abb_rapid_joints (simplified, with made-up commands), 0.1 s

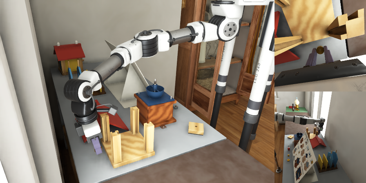R joints -8 83 -99 47 -83 86 -143, 780 345 809, -16 -5 -99, -31 95 0, 24. Torso joints 669. Base. Camera 690 932 1288, -7 -90 -42, -100 8 0
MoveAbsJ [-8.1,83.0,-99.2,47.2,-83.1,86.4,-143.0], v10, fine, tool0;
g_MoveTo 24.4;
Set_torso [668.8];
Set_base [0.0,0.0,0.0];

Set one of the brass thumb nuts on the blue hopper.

MoveAbsJ [-7.6,84.0,-98.8,48.3,-82.7,87.2,-142.5], v50, fine, tool0;
g_MoveTo 0.3;
Set_base [-0.3,0.0,0.0];
